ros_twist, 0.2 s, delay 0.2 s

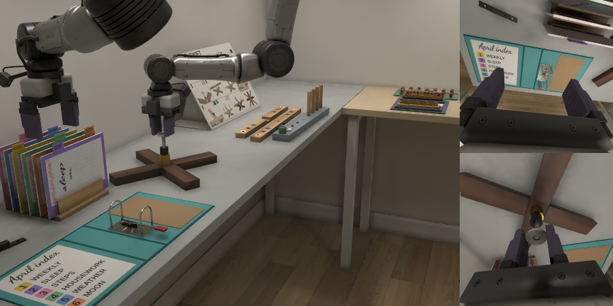R 328 48 123, 0 0 -100, -100 1 0, 31. L 330 448 239, 0 0 -100, 0 -100 0, 94. Base. Camera -456 1215 518, 42 -85 -32, -90 -44 -2

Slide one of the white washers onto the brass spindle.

right_twist: {linear: {x: 0.001, y: -0.002, z: -0.064}, angular: {x: 0.00, y: 0.00, z: 0.00}}
right_gripper: {position: 0.000}
left_twist: {linear: {x: 0.000, y: 0.000, z: 0.000}, angular: {x: 0.00, y: 0.00, z: 0.00}}
left_gripper: {position: 0.094}
cmd_vel: {linear: {x: 0.000, y: 0.000}, angular: {z: 0.00}}
